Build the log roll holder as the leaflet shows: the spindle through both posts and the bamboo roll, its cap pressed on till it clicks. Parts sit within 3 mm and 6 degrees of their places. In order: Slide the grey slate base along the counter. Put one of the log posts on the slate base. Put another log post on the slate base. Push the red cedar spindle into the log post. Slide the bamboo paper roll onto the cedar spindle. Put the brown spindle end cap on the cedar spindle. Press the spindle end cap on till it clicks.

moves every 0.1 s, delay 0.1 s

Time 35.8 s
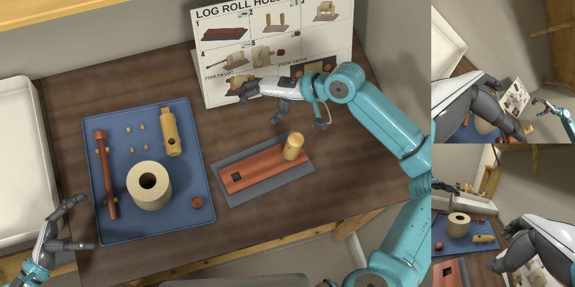C570 R522781371469594487413477543062t515508624i521585625m504586625e609756320 L428796310594483531530491405096t515512623i521394624m504394625e431807213

R455510497524488492500e473502516
R454517497524487492500
R454525497525487492500
R456534496524487493500
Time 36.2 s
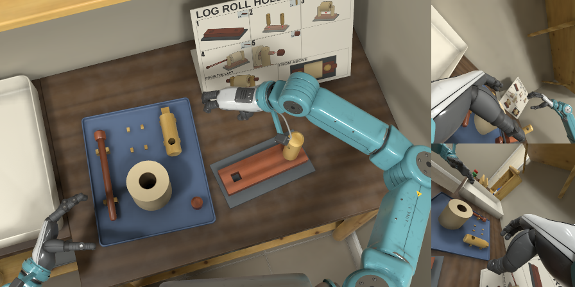C570 R501786372482596521403479514062t515508624i521585625m504586625e594759329 L428796310594483531530491405096t515512623i521394624m504394625e430807213

R458541496523488493500
R461547497522489493500
R464551498520490493500
R470552498517491494500
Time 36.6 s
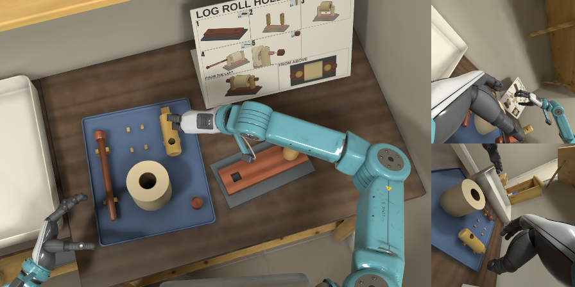C570 R485801372486587546401487493062t515508624i521585625m504586625e583766330 L428796310594483531530491405096t515512623i521394624m504394625e430807213

R476549498514493496500
R483542499511495497500
R488533499507497498500
R493522499504498498500
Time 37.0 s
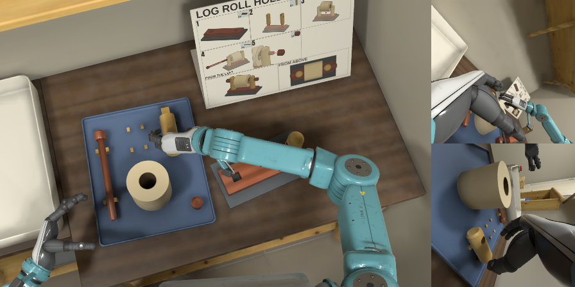C570 R474821372486577563402498480062t515508624i521585625m504586625e572775327 L428796310594483531530491405096t515512623i521394624m504394625e430807213

R497510500502499499500
hold
hold
hold
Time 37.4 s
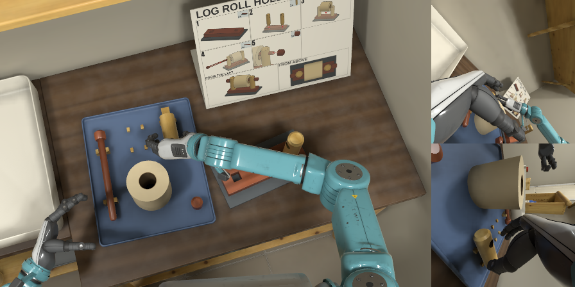C570 R472826372486574565402500478062t515508624i521585625m504586625e569778325 L428796310594483531530491405096t515512623i521394624m504394625e430807213

hold
R499507506t500503500i500498500m500499500
R498514512t500508500i500495500m500498500
R496516514t500503500i500498500m500499500
R496516515t500499500m500499500
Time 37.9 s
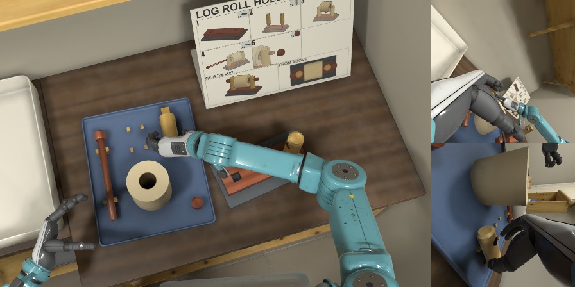C570 R471830375486574565402500478056t515512624i521582625m504584625e567778325 L428796310594483531530491405096t515512623i521394624m504394625e430807213

R497515514t500497500m500499500
R498514512
R499508506
R500502502
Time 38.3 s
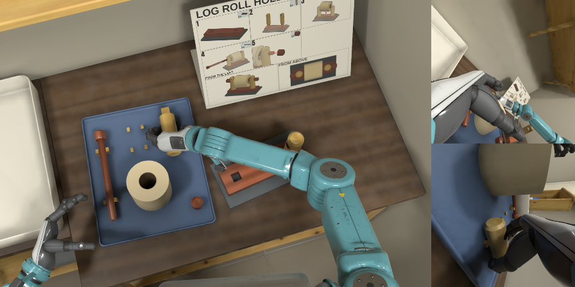C570 R470836380486574565402500479058t515511624i521583625m504584625e561777326 L428796310594483531530491405096t515512623i521394624m504394625e430807213

R500500500
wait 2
Rt502515500i500487500m500487500
Rt502519500i500489501m500488501
Ri500489501m500488501
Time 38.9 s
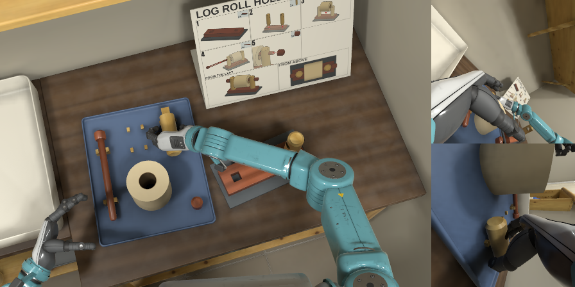C570 R470836380486574565402500478046t516517625i521577625m504578626e561777326 L428796310594483531530491405096t515512623i521394624m504394625e430807213

Rt501509500i500489500m500489500
Rt501513499i500488499m500486498
Rt502520496i500486498m500485497
Rt502526495i499485497
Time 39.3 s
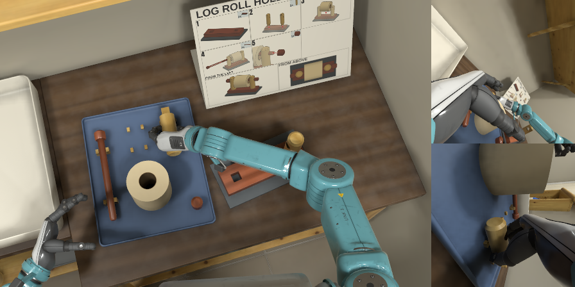C570 R469836380485574565402500478033t517521626i522569627m504570627e561777326 L428796310594483531530491405096t515512623i521394624m504394625e430807213

Rt502529494i499484497
Rt501531493i499484496
Rt501531492
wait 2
R500488501
R501475500499500500500
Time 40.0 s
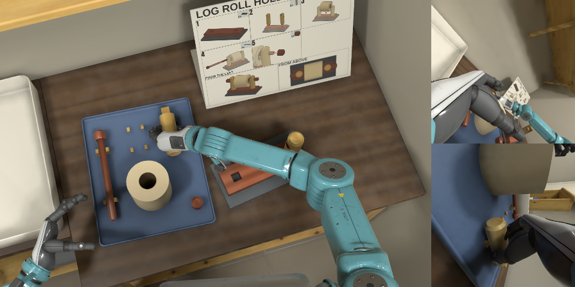C570 R470836380486574565402500478032t517523627i522569627m504571628e561777326 L428796310594483531530491405096t515512623i521394624m504394625e430807213

R504467497495503503500
R510469494491507505500
R515476490485511507500e523497501
R520485487480514510500e526502497
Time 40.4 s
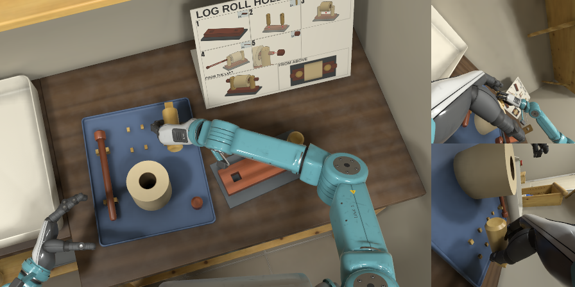C570 R473823378486580559401493486032t517523627i522569627m504571628e567774328 L428796310594483531530491405096t515512623i521394624m504394625e430807213

R522490486479516511500e527506493
R523491486478517511500
R523491486478516511500
R523491486478516511500
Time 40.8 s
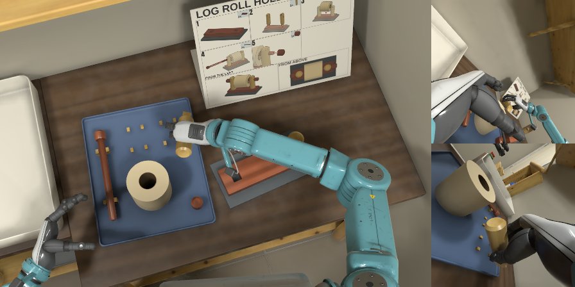C570 R483818370482593532405476518032t517523627i522569627m504571628e581776324 L428796310594483531530491405096t515512623i521394624m504394625e430807213

R524491486478516510500
R524492486479516510500
R524492486479516511500
R524492486478516511500
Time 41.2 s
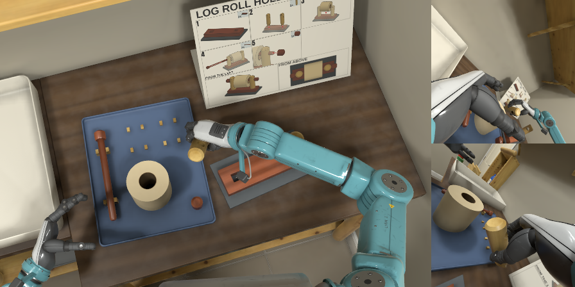C570 R493815363471596507417472548032t517523627i522569627m504571628e593779318 L428796310594483531530491405096t515512623i521394624m504394625e430807213

R524492486478516511500
R524493486478516511500
R524493485478516511500
R524493485478516511500
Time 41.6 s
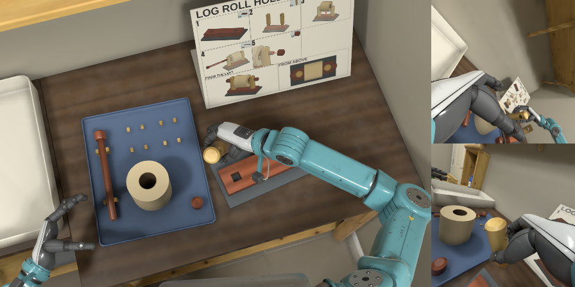C570 R502812357457589488434478572032t517523627i522569627m504571628e601779312 L428796310594483531530491405096t515512623i521394624m504394625e430807213

R524494485479515510500
R523495486480515510500
R519500488483513508500
R514506490487509506500
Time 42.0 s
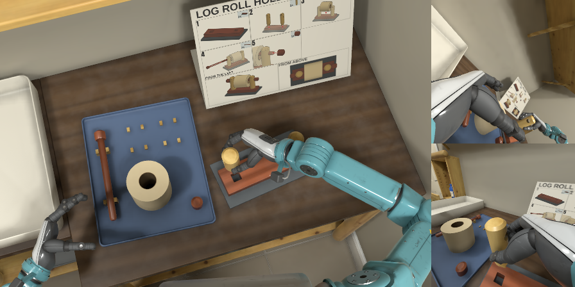C570 R512809350438574474457496590032t517523627i522569627m504571628e615777302 L428796310594483531530491405096t515512623i521394624m504394625e430807213

R508514494492505504500
R503519498
R500514500
hold
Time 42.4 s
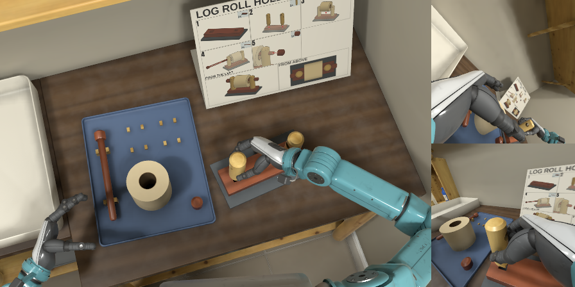C570 R514815348434570472461501592032t517523627i522569627m504571628e616778299 L428796310594483531530491405096t515512623i521394624m504394625e430807213

R500500500
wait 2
R501501500500500501500
R501503500500499502500
R501505500
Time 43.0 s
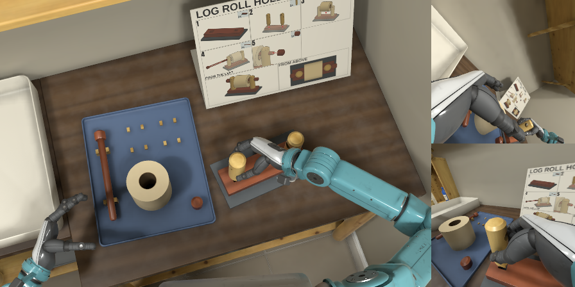C570 R514815348434569472461500592032t517523627i522569627m504571628e616778299 L428796310594483531530491405096t515512623i521394624m504394625e431807213

R500505501
R500505500
R500505499
hold
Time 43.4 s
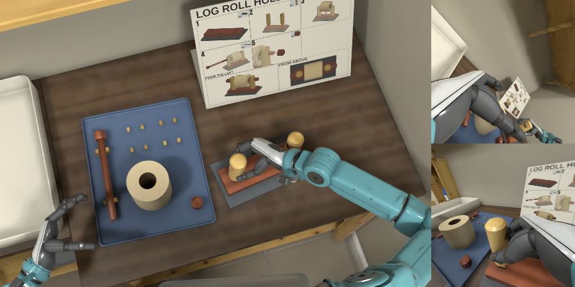C570 R514817348433569471460500592032t517523627i522569627m504571628e616779298 L428796310594483531530491405096t515512623i521394624m504394625e431807213

R500501500
hold
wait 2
R500504500
R500507500
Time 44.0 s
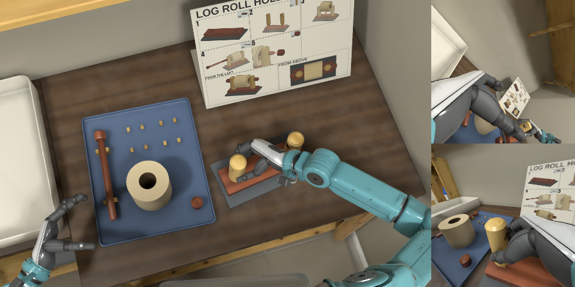C570 R514818348433569471460500592032t517523627i522569627m504571628e616779298 L428796310594483531530491405096t515512623i521394624m504394625e431807213

R500509500
R500509500
R500509500
R500508500
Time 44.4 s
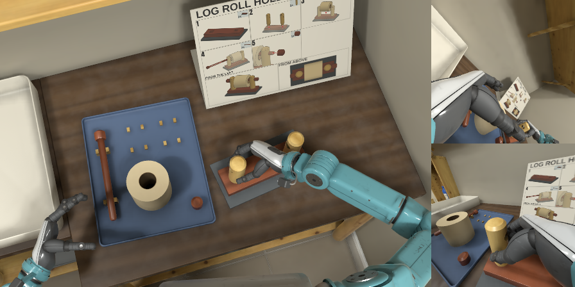C570 R514821348433569471460500592032t517523627i522569627m504571628e615780298 L428796310594483531530491405096t515512623i521394624m504394625e431807213

hold
R500504500
hold
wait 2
Rt498504499i499492498m500493498 L500502505502504505500t500495501i500505501m500506500
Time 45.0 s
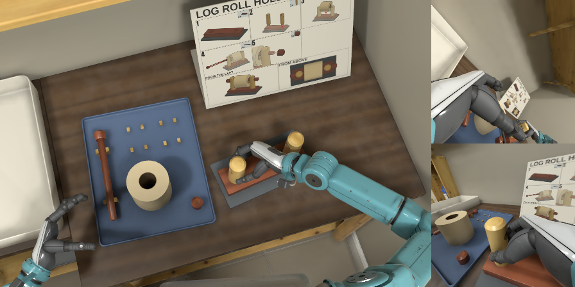C570 R514823348433568471460499592032t518523627i522569627m504570628e615781298 L428796310594483531530491405096t515512623i521394624m504394625e431807213

Rt499500500i500499500m500499500 L500504511504508510500t500489501i500511501m500511500
Rt500499500i500501500m500501500 L500505516506512515500t500489501i500512501m500512500
R502502499t501500500i500502500m500503500 L500506518507514518500t500487500i500512500m500512500
R506495501t500499500i500503500m500503500 L501507519508516520500t500488500i500511500m500512500
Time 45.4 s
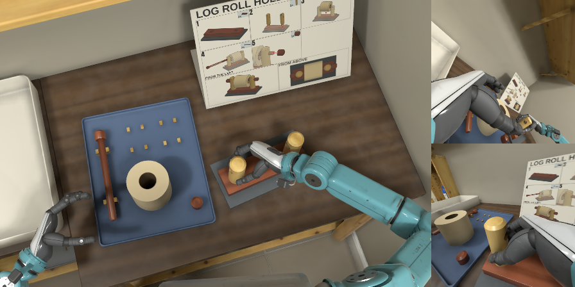C570 R514823348433568471460499592036t518520627i522570627m504571628e614781298 L428798314598494520520499402083t515503624i521405626m504403625e424806220

R512489505i500503500m500503500 L502508520508516520500t500488500i500511500m500512500
R515484507t499495498i500505498m500505498 L502507521508516521500t500487500i500511500m500512500
R516482508t498493497i499508498m500508498 L502507520508516521500t500488500i500511500m500512500
R515484507t498491498i499511499m500511498 L502507520508516521500t500490500i500511500m500511500
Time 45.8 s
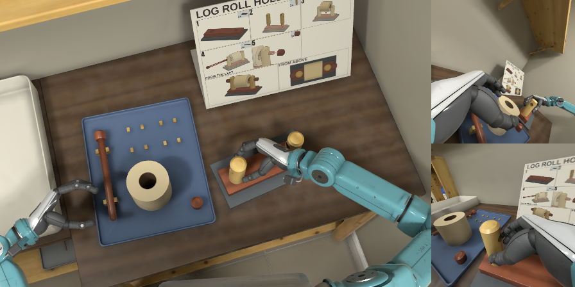C570 R518819350433569471460500592041t518518627i522573627m504575628e618777298 L429802322598522497494514401056t515489624i521418626m504418625e413802237

R512488505t498491499i499510500m501511499 L503507520508516521500t500493500i500505500m500505500
R506494503i500506500m501505499 L503507520508516521500t500498500i500504500m500504500
R502498501t499497500 L503507519508517521500t500501500i500501500m500501500
L503507519509517521500t500496499i500506499m500503499
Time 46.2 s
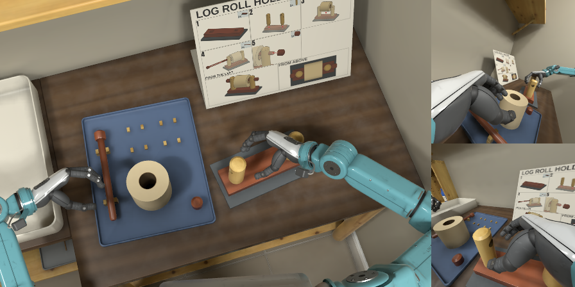C570 R523814352433569471460500592062t516509625i521585626m504586626e621772298 L430806329583551479465520408036t515479624i521427626m504427625e407794253

L504508519509516521500t500498500i500501500m500501500
Rt500501500 L505508519508516521500t500495499i500504499m500502499
L505508518508516521500t500500501i500498500m500500501
L505508518509516520500
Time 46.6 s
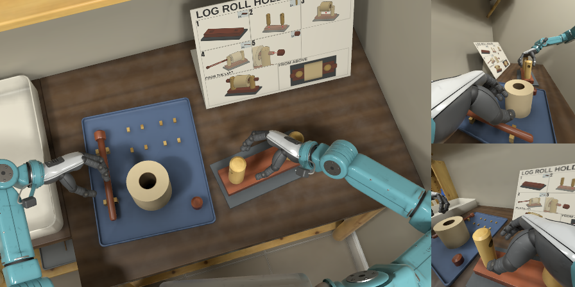C570 R523814352433569471460500592063t515508625i521586626m504586625e621772298 L430811337557577469438515423031t515477624i521431625m504429625e407785268

L505508518509516520500t500501500
L506508518508516521500
L506509518508516521500
L505510517509516520500
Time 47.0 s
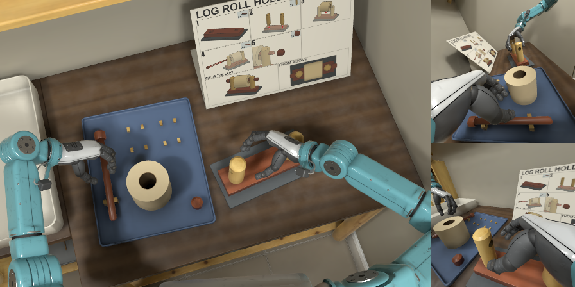C570 R523814352433569471460500592063t515508625i521586626m504586625e621772298 L432816346519594471417500445032t515477624i521429625m504429626e411776281

L505510517509517520500
L505510516509517521500
L506509516509516520500
L505509514508514518500
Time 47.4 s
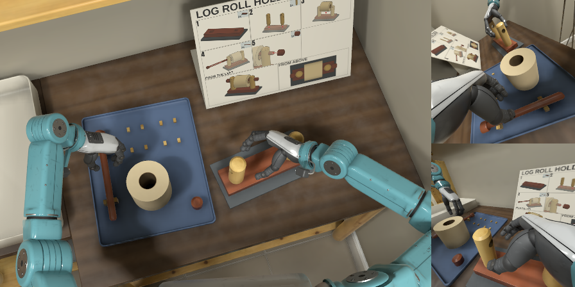C570 R523814352433569471460500592063t515508625i521586626m504586625e621772298 L432820352488598482409482463032t515477624i521429625m504429626e415773285

L504509513506512516500
L503508510505510513500
L502505507504508509500
L502502504503505505500
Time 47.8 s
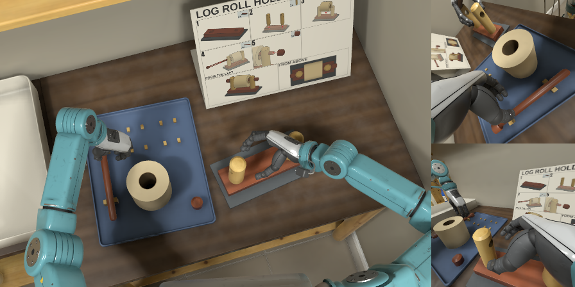C570 R523814352433569471460500592063t515508625i521586626m504586625e621772298 L433823358462593496410462478032t515477624i521429625m504429626e420771289

hold
hold
hold
hold
L496508499
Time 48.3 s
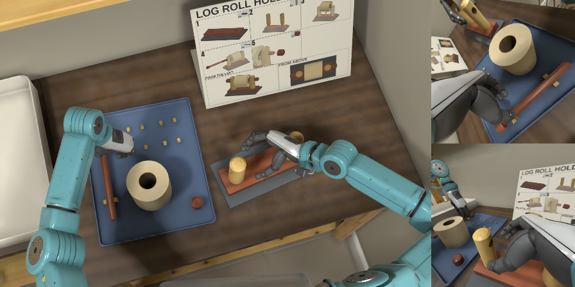C570 R523814352433569471460500592063t515508625i521586626m504586625e621772298 L433824360458591500411459481032t515477624i521429625m504429626e421771289

L492516499
L491520499500499500500
L491519500
L492518500
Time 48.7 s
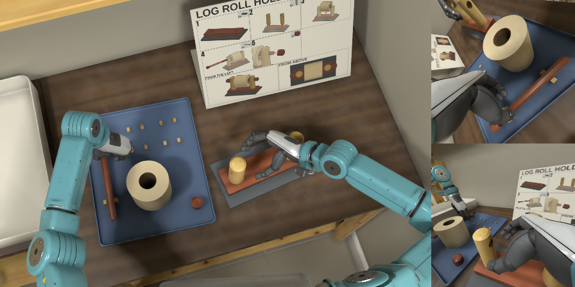C570 R523814352433569471460500592063t515508625i521586626m504586625e621772298 L431829359458591499411459480032t515477624i521429625m504429626e421773288

L493515500
L496509500
hold
hold
